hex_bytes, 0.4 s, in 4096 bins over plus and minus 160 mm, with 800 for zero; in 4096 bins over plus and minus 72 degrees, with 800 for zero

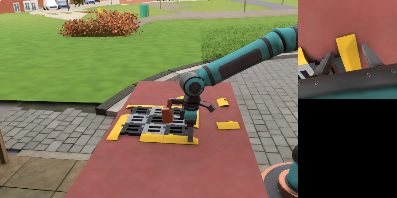R 155 572 1031, 0 100 0, -19 0 -98, 71. Base. Camera 1407, -1 37 93, 100 4 0

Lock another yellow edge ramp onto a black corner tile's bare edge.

AC64CF6FD7FE801B071DE800800800
